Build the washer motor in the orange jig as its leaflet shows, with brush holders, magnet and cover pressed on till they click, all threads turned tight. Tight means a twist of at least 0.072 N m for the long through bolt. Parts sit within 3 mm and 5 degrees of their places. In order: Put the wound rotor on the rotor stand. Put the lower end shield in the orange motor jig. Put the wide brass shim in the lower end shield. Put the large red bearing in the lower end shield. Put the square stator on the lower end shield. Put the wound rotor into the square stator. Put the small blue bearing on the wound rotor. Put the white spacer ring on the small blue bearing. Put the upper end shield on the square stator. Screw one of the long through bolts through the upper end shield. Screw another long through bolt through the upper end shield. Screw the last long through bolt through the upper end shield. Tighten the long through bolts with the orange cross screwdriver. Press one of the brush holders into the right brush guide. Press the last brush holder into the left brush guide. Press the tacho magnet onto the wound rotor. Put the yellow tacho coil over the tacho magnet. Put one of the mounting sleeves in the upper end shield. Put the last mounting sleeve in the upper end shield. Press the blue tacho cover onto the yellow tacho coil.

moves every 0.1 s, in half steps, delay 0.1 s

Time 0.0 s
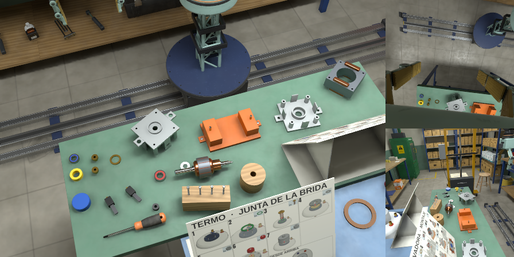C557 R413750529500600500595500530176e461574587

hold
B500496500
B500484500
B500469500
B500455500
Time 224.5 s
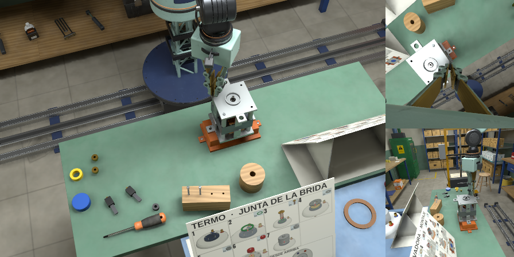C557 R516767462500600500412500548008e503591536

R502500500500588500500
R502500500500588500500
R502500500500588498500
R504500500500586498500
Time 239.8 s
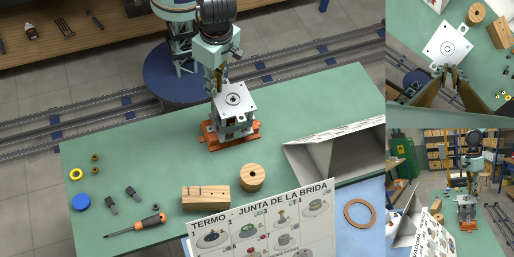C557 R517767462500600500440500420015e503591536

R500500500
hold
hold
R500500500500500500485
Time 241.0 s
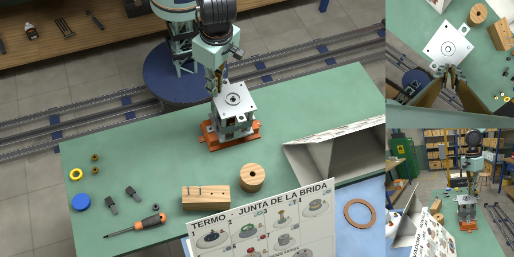C557 R517767462500600500430500429008e503591536

R500500500500574500500
R500500500500544500500
R500500500500516500500
hold
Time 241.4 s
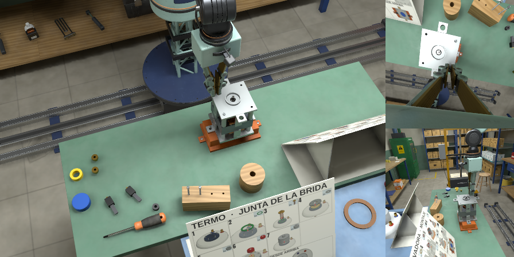C557 R517767462500600500407500464008e503591536

hold
R500500500500500500515
hold
hold
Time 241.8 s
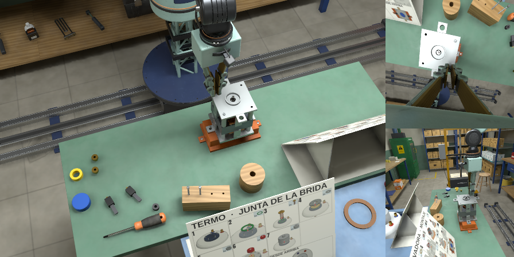C557 R517767462500600500407500464014e503591536

hold
R500496500
R500482500
R499468494500496500500
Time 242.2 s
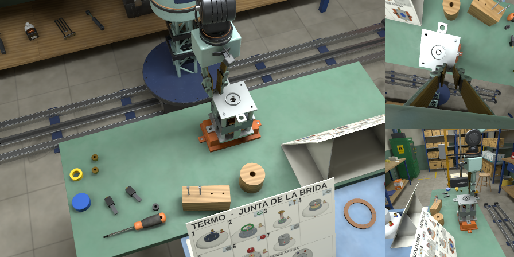C557 R517766462500600500407500464023e503590536

R498460482500488500500
R494464468500478500500
R493476457500470500500
R490488449500464500500
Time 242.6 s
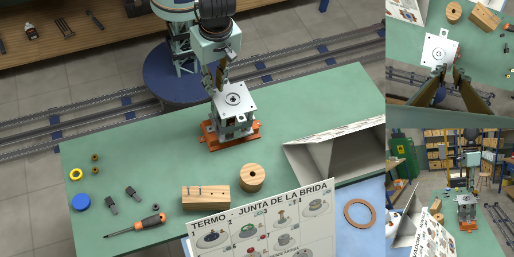C557 R516758457500600500413500452023e502589538

R489500445500462500500
R489506445500462500500
R489508447498462500500
R491512445498462500500
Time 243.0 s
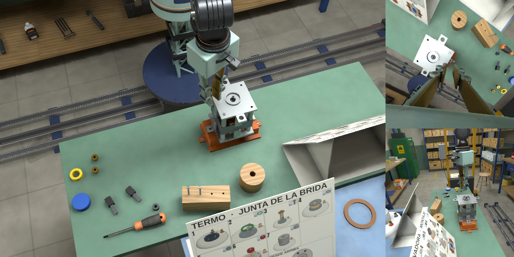C557 R514759447500600501427501432023e501593533

R491512447498462500500
R491514445498462500500
R489516445498462500500
R489516445496462500500
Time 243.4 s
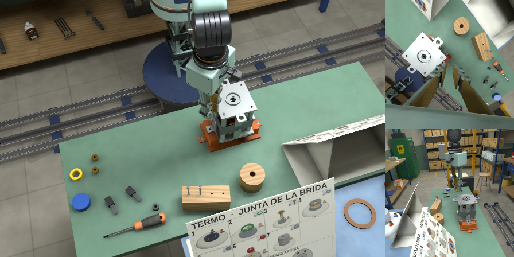C557 R512761434500600502451502413023e500602524

R489518445496462500500
R489516445496462500500
R489516445498464500500
R491516447498464500500
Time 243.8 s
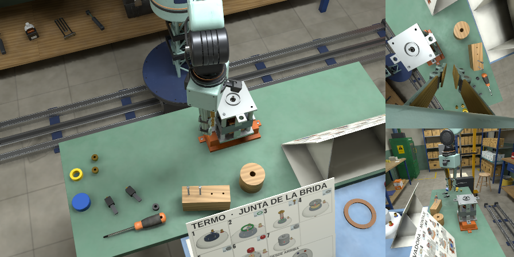C557 R510764424500600501474501404023e499608518

R491516447496462499500
R491516445496462499500
R489516445498462500500
R491516445498462500500
